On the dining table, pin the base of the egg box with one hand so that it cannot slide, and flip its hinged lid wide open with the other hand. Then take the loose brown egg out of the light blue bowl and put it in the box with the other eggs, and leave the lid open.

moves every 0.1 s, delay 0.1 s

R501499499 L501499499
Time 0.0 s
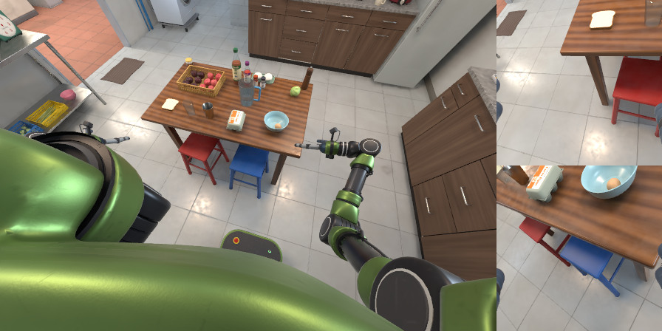C562 R574666364451563560587536533126t500425646i512574647m488574647e576648261 L337654370488557581594534490126t500575645i512426647m488426647e401637285 E517562

E499489
E496465
E492435
E489416
E489418
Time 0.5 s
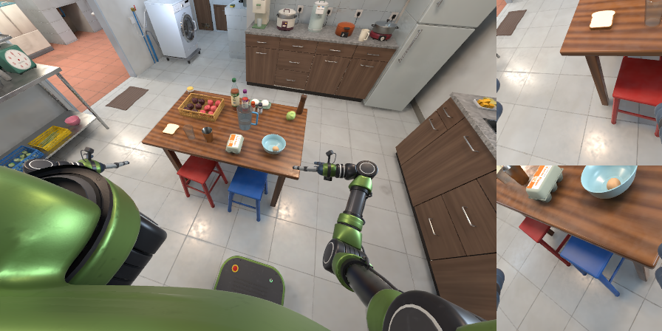C555 R573668365451563560587536534126t500425646i512574647m488574647e575649262 L336656370487557581594534491126t500575645i512426647m488426647e400639286 E515552

E492442
hold
hold
hold
hold
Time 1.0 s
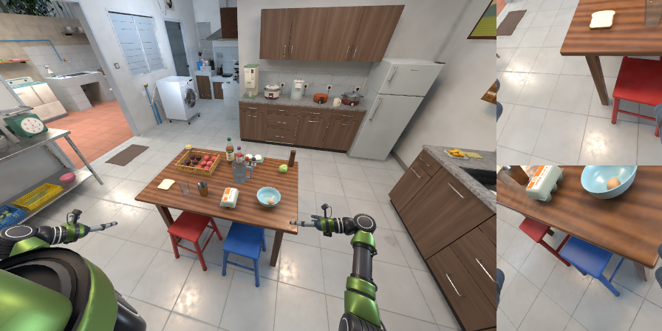C538 R564671364448563557585536538126t500425646i512574647m488574647e572653261 L328659356483557580594534496126t500575645i512426647m488426647e396642275 E513538

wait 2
R492493505501500499500 L512494503501501500500
R483485512502501498500 L526489509502501500500
R471475520504501497500 L543483517503502501500
R463469526505502496500 L556479522504503501500
R457464531506502496500 L564476526505503500500
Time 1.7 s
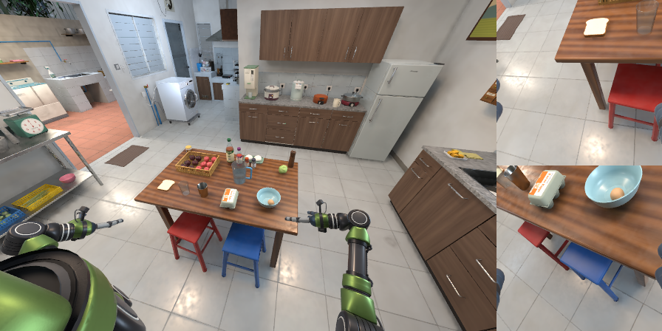C538 R558666369450563559586532539126t500425646i512574647m488574647e571653263 L337656360484556581594534495126t500575645i512426647m488426647e400645276 E513538

R455462533506502495500 L568475527505504499500
R453460534506502495500 L569474528506504498500
R452460534507502495500 L569474528506505498500
R452459534507502495500 L569474528506505498500
R452459534507502496500 L569474527506505497500
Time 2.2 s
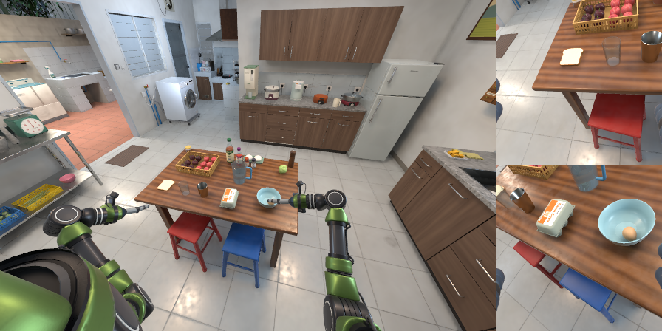C538 R538650384456562566590522538126t500425646i512574647m488574647e565649272 L365646372489550586594534493126t500575645i512426647m488426647e414651277 E513538

R452459534507502496500 L569473527507505496500
R453459534506502495500 L569474527507505496500
R453459534506502495500 L569474528506506495500
R452459534506502495500 L569474528506506495500
R452459534507502495500 L569474528506506494500
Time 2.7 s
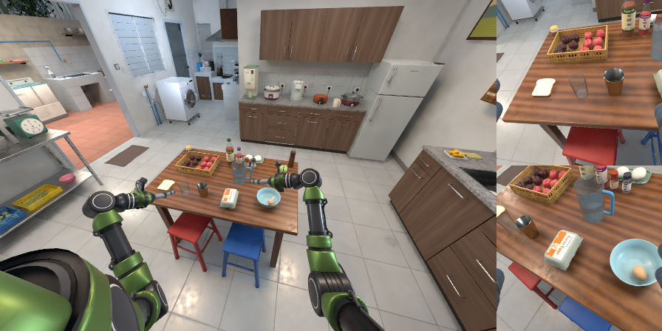C538 R518633399463558572592513537126t500425646i512574647m488574647e556640285 L394635385497543590595529489126t500575645i512426647m488426647e423654279 E513538

R452459534507502495500 L569474527506506493500
R453459534507502495500 L569474527506507493500
R453459534507502495500 L569474527505507492500
R453459533506502495500 L569474528505508492500
R453460533506502495500 L568473528504508492500
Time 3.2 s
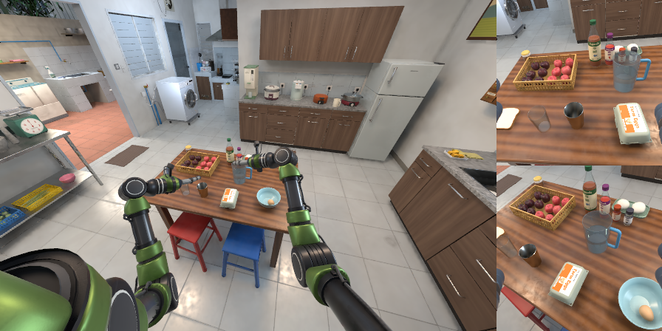C538 R497616415469554578594502535126t500425646i512574647m488574647e545626298 L424624397509535593596521482126t500575645i512426647m488426647e430653285 E513538

R454461533506502495500 L567474527504508491500
R457463531506502495500 L565475526504508491500
R463467526506502496500 L557478522503507492500
R471473520505501497500 L545482517503506494500
R483483511503501498500 L528488509502504496500
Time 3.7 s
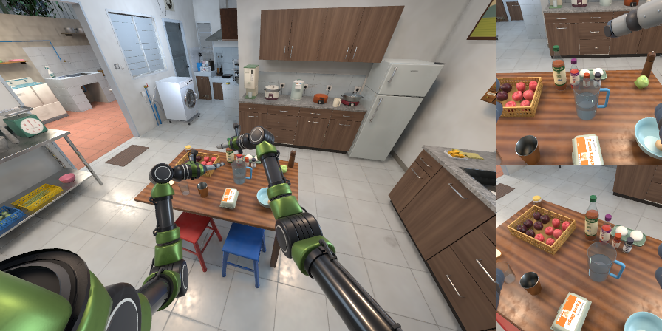C538 R480602427475550583594494533126t500425646i512574647m488574647e532605308 L449615408522529593596511474126t500575645i512426647m488426647e436650295 E513538

R493491504 L514494503
hold
hold
hold
hold
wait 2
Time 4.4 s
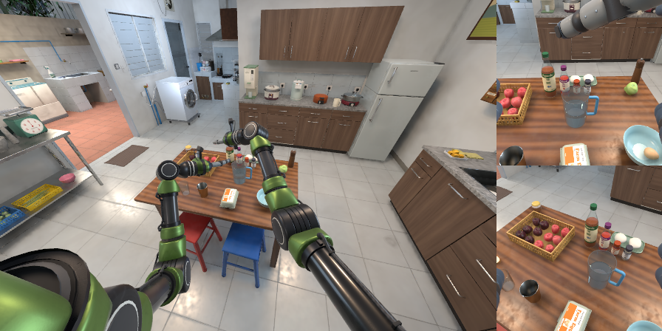C538 R475598431476548584594491532126t500425646i512574647m488574647e529598310 L456612411527527593595508470126t500575645i512426647m488426647e438648297 E513538

R502498497 L501498497
hold
hold
R502499497 L501498498
hold
hold
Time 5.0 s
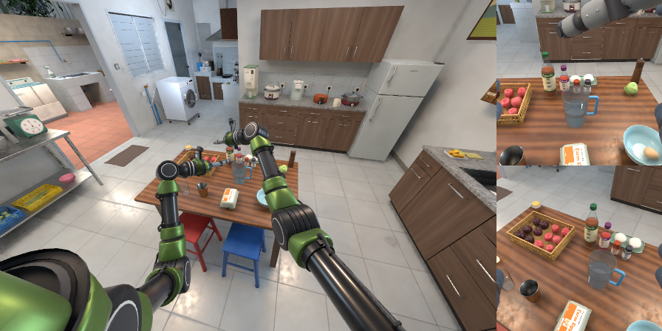C538 R475598430476548584594491532126t500425646i512574647m488574647e529598310 L456612411527527593595508470126t500575645i512426647m488426647e438648297 E513538

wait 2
R501501498 L501501498
R501504498e500502501 L501505499e500505501
R501509498e500507502 L501509499e500510502
R501513498e500511502 L501513499e500514502
R501517498e500515502 L501516499e500518502
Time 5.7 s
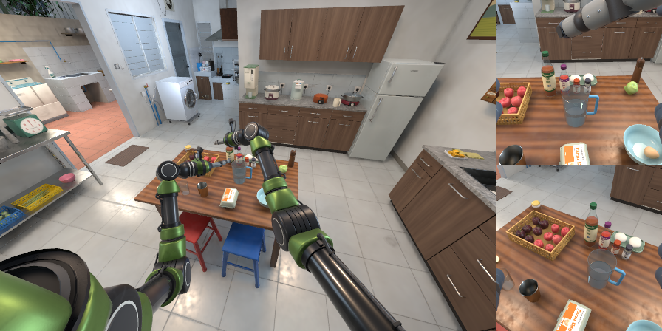C538 R475599430476548584594491532126t500425646i512574647m488574647e529599310 L456613411527527593595508470126t500575645i512426647m488426647e438649297 E513538

R501520498e500519501 L501520498e500521502
R501524498e500522501 L501525498e500525501
R501528498e500524501 L501528498e500527500
R501531498e500526500 L501531498e501528498
R501529498e500525501 L501529499e500527499
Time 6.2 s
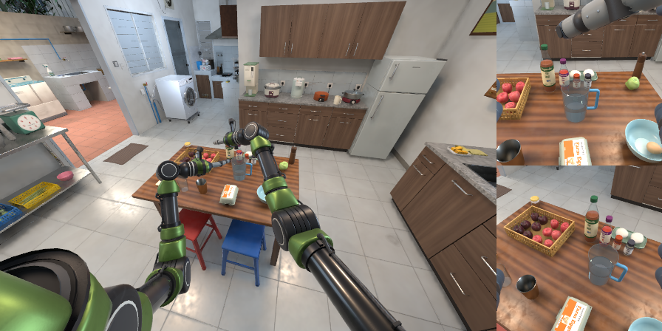C538 R478599430477548584595491531126t500425646i512574647m488574647e532599310 L459613410527527592595508470126t500575645i512426647m488426647e441649297 E513538

R501528498e500525501 L501528499e500526500
R501525498e500523501 L501525499e500526501
R501525498e500523501 L501525498e500526501
R501525498e500523501 L501525498e500526501
R501526498e500524501 L501525498e500526501
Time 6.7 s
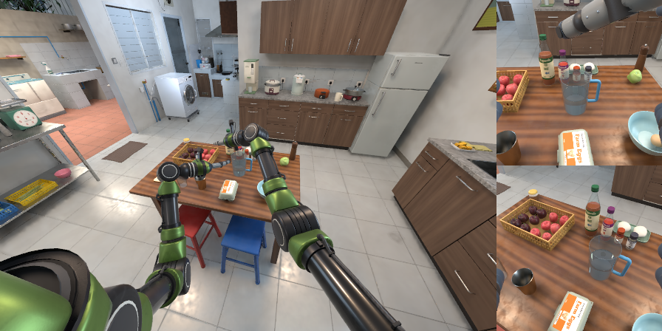C538 R480604430477548585595491531126t500425646i512574647m488574647e533604309 L460618410527527592595508470126t500575645i512426647m488426647e441654296 E513538

R501526498e500524501 L501526499e500526501
R501525498e500524501 L501525499e500526502
R501525498e500524501 L501526499e500526501
R501525498e500524501 L500525498e500526501
R501524498e500523501 L500525498e500526501
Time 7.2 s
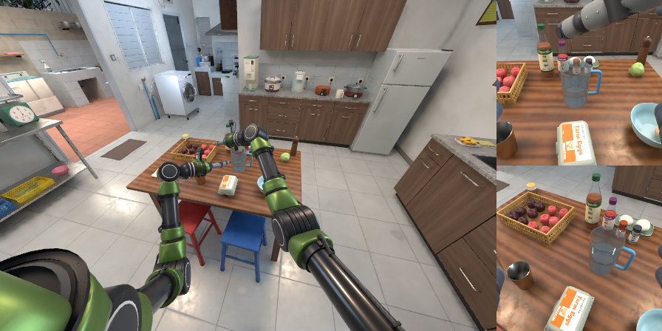C538 R475600430477548585595491531126t500425646i512574647m488574647e528600309 L455614410527527592595508469126t500575645i512426647m488426647e437650296 E513538

R501526498e500524501 L500526498e500526501
R501525498e500524501 L501525499e500526501
R501525498e500524501 L501525499e500526502
R501526498e500524501 L501526499e500526501
R501526498e500524501 L501526499e500526501
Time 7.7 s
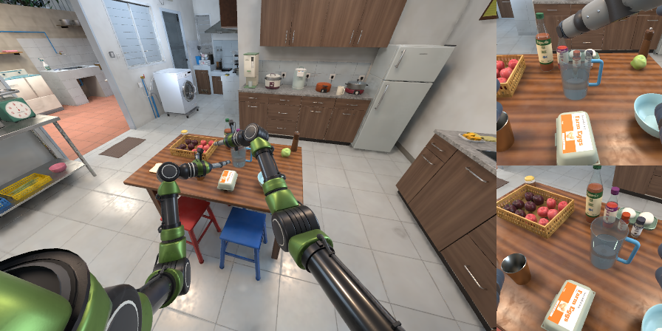C538 R479601430477548585595491531126t500425646i512574647m488574647e532600309 L459614411527527592595508470126t500575645i512426647m488426647e441650297 E513538

R501525498e500524501 L501525499e500526501
R501525498e500523501 L501524498e500526502
R501524498e500523501 L501524498e500526502
R501525498e500524501 L501525499e500526501
R501525498e500523501 L501525499e500526501
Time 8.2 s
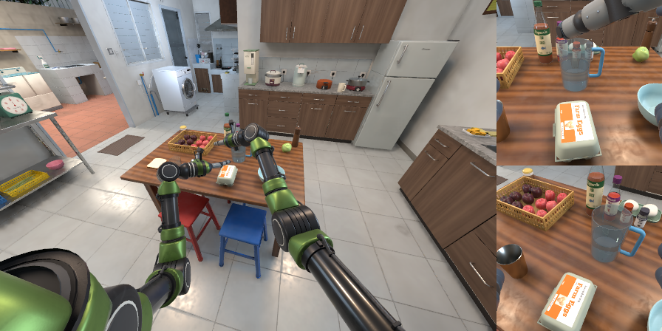C538 R477603430476548584594491533126t500425646i512574647m488574647e532602311 L458617411526527593595508471126t500575645i512426647m488426647e441652296 E513538

R501524498e500523501 L501524499e500525501
R501525498e500523501 L501525499e500525501
R501524498e500523501 L500524499e500525501
R501525499e500523501 L500525499e500525501
R501525499e500523501 L500525498e500526501
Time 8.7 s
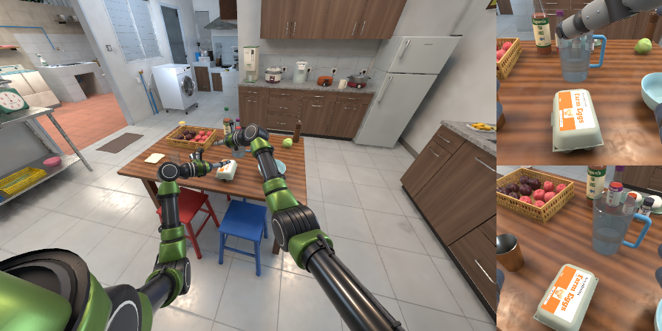C538 R478603432477548584595491531126t500425646i512574647m488574647e531602312 L458617413527527592595508470126t500575645i512426647m488426647e440652299 E513538

R501525499e500524501 L501525498e500526501
R501525498e500524501 L501525498e500526501
R501525498e500524501 L501525499e500526501
R500525498e500524501 L501525499e500526501
R500525498e500524501 L501525499e500526501
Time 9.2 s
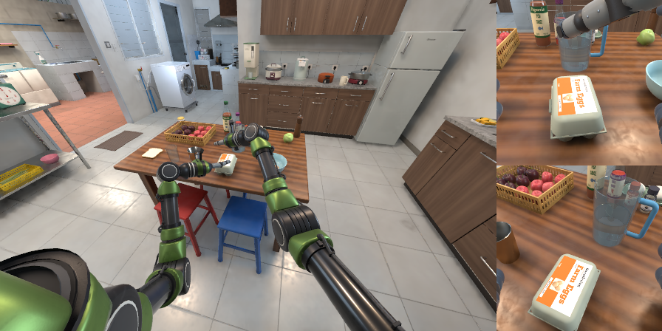C538 R478602431477548585595491531126t500425646i512574647m488574647e532602310 L459616411527527592595508470126t500575645i512426647m488426647e440652297 E513538

R500525498e500524501 L501525499e500526501
R501525498e500524501 L500525499e500526501
R501525498e500524501 L500525499e500526501
R501524499e500523501 L500524499e500525502
R501522499e500522502 L501522499e500525503
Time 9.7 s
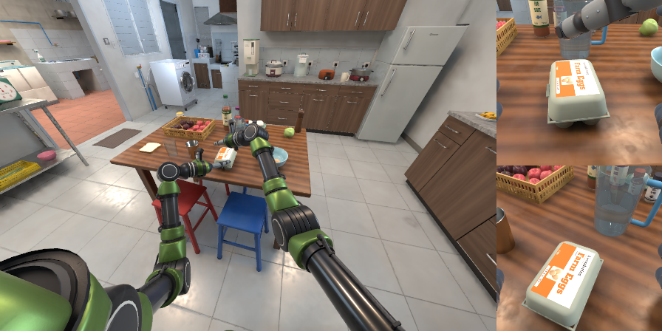C537 R474603432478548585595491530126t500425646i512574647m488574647e526602311 L454617413528527592595508469126t500575645i512426647m488426647e435652299 E513538

R501518499e500520502 L501518499e500524504
R501514498e500516502 L501514499e500519503
R501510498e500511501 L501510499e500513502
R501506498 L501506498e500507501
hold
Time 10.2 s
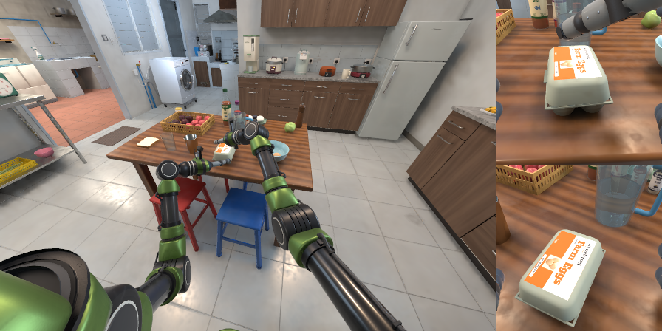C538 R476599433477548584595491531126t500425646i512574647m488574647e530599313 L457613413527527592595508470126t500575645i512426647m488426647e438649300 E513538

hold
L500500499
hold
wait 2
R502504497499500500500 L502506502t500495500i500505500m500505500
R505510495498500499500 L504515506
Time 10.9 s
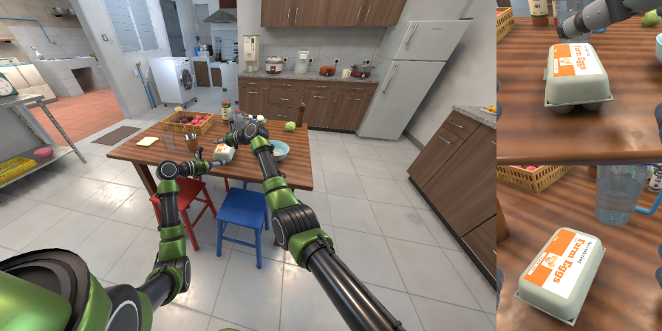C538 R476601430477548584595491531126t500425646i512574647m488574647e530601310 L457615411527527592595508470126t500575645i512426647m488426647e438652298 E513538

R508519492496500499500 L505526511t500495500i500505500m500505500
R511526490495500499500 L507534515t500498501
R512530488494500498500 L507537518500501500500t500491503i500507502m500507502
R512532488494501498500 L508537519t500497501i500502501m500502501
R511530491495501498500 L507530519t500492501i500506501m500506501
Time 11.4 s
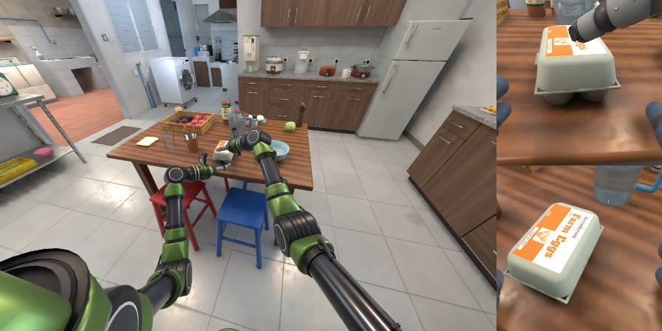C538 R479610427477553582594491532126t500425646i512574647m488574647e531607309 L459626416527527592595508470117t500568647i512433647m488433647e440653296 E513538

R509528496495500499500 L506522520t500489502i500508502m500508502
R506523502497500499500 L505512521t500489501i500509501m500509501
R503519507 L505506522t500508497i500495498m500495498
R500516510 L505502521i500492498
R499513511 L504501521
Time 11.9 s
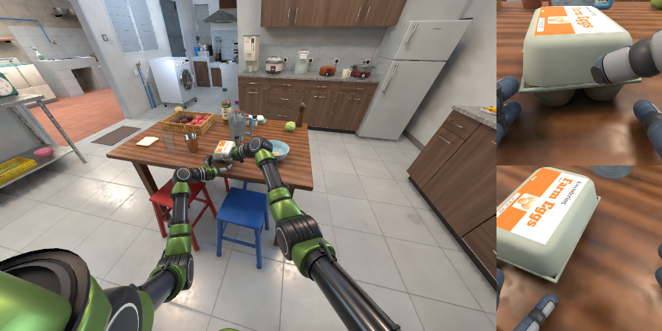C538 R482622427479558578594491532126t500425646i512574647m488574647e533610308 L461635425528527592595508469098t500557648i512441649m488442649e441651300 E513538

R499510509 L503500518i500496499m500496499
R500507507 L503499514
R500504503 L502499507
hold
hold
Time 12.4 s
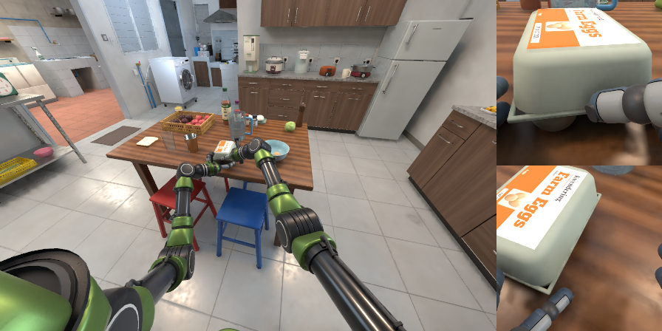C538 R482626431479559578594491532126t500425646i512574647m488574647e533605310 L462636433528527592595508469117t500568645i512433647m488433647e441647305 E513538

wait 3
Lt500491500i500508500m500508500
Lt500487500i500512500m500512500
Lt500488500i500511500m500512500
Lt500488500i500511500m500512500
Lt500499500i500498500m500512500
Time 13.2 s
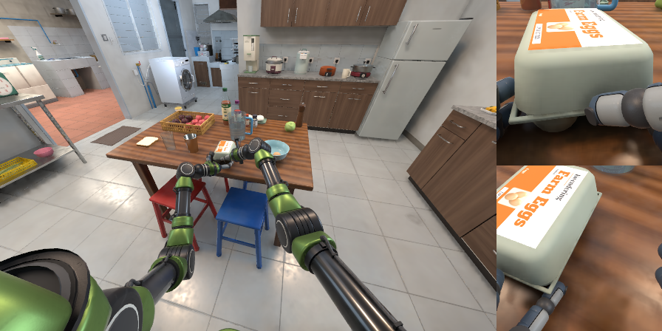C538 R482626431479559578594491532126t500425646i512574647m488574647e533604310 L462636433528527592595508469096t500557645i512442647m488444647e441647306 E513538

Lt500497500i500502500m500501500
Lt500493501i500507501m500500501
Lt500488501i500511501m500503501
Lt500487501i500512501m500506500
Lt500487500i500513501m500507500
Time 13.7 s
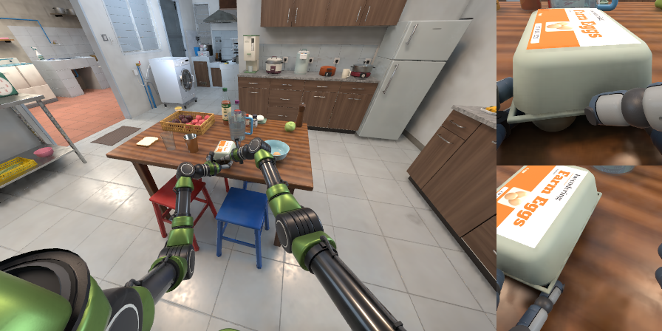C538 R482626431479559578594491532126t500425646i512574647m488574647e533604310 L462636433528527592595508469091t500554645i512442646m488450647e441647305 E513538

Li500514501m500507500
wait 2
R501498500
R503498503500498501500
R503497504
R503498503
R502497499
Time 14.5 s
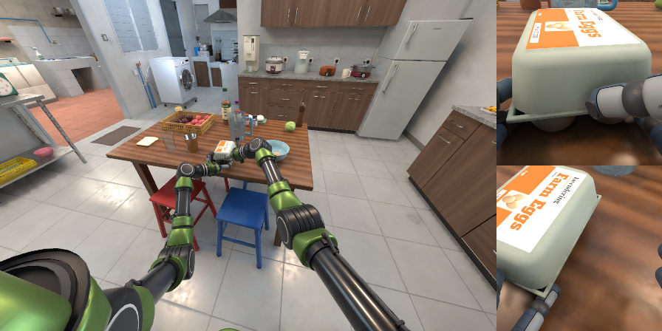C538 R482626432477559578594492533126t500425645i512574647m488574647e533602311 L462636433528527592595508469090t500553645i512442646m488450647e441647305 E513538

R503493498500500500500
R506488498
R510484498
R514481497
R517480497
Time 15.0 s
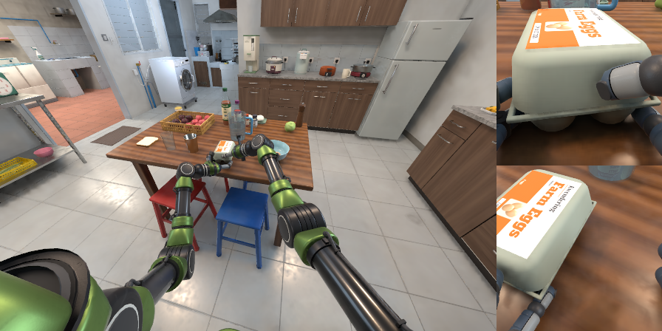C538 R484622432477559578594492533126t500425645i512574647m488574647e534601311 L462636433528527592595508469090t500553645i512442646m488450647e441647305 E513538

R520479497
R522479496
R525481496
R527485496
R529490496
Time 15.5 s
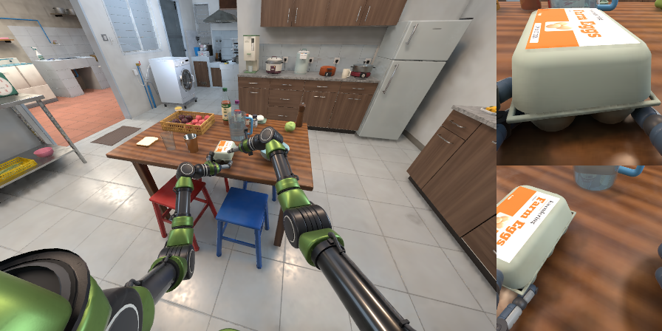C538 R493614431477559578594492533126t500425645i512574647m488574647e538603312 L462636433528527592595508469089t500553645i512442646m488450647e441647305 E513538

R531495496
R531500495
R530505495
R526508496
R521510497
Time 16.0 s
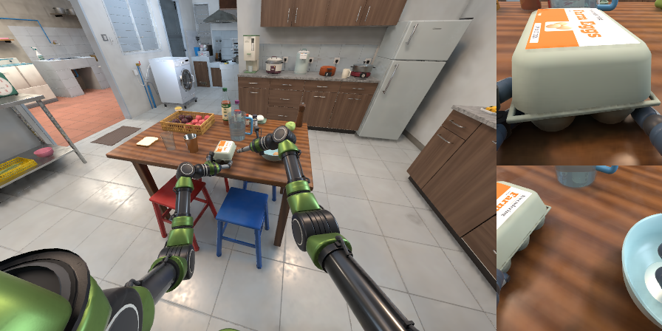C538 R506614430477559578594492534126t500425645i512574647m488574647e544607311 L462636433528527592595508469089t500553645i512442646m488450647e441647305 E513538

R514508498
hold
R503501499
hold
hold
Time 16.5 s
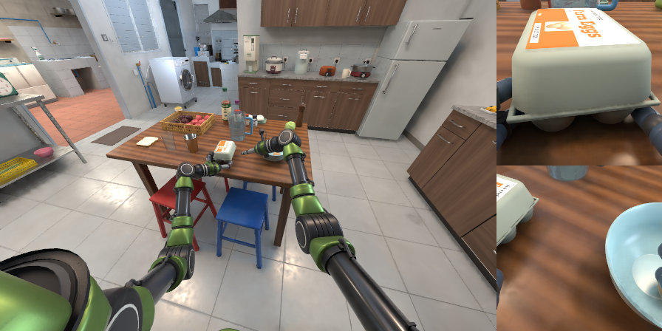C538 R510617430477559578594492533126t500425645i512574647m488574647e547610310 L462636433528527592595508469089t500553645i512442646m488450647e441647305 E513538

hold
R491497496502499499500
R481496495504499499500
R468496494507498498500
R460499494509498497500
R455506497510497497500
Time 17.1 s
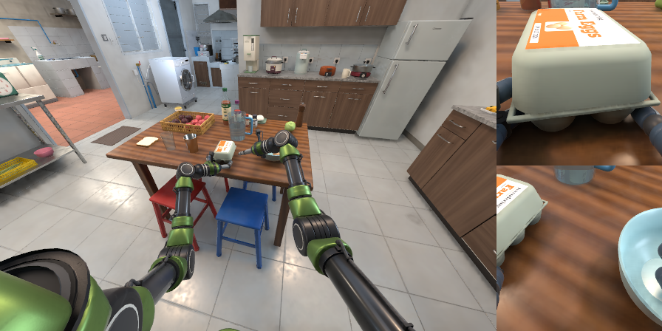C538 R505616429477556580593490534126t500425645i512574647m488574647e544611309 L462636433528527592595508469089t500553645i512442646m488450647e440647305 E513538

R454511500510497497500
R455516503509497497500
R458516505508498498500
R463513505506498498500
R469510505
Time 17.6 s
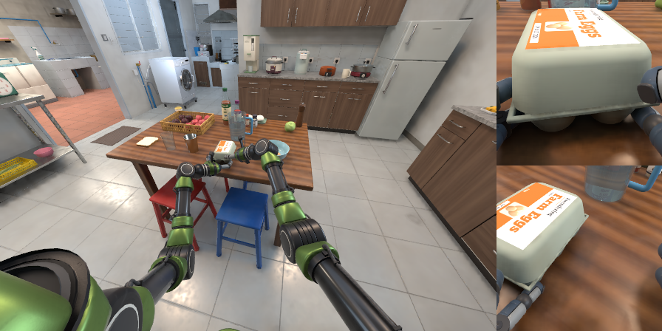C538 R486621430476546586591481536126t500425645i512574647m488574647e535612307 L462636433528527592595508469089t500553645i512442646m488450647e441647306 E513538

R477506506
R485503506
R492501506
R497500504
hold
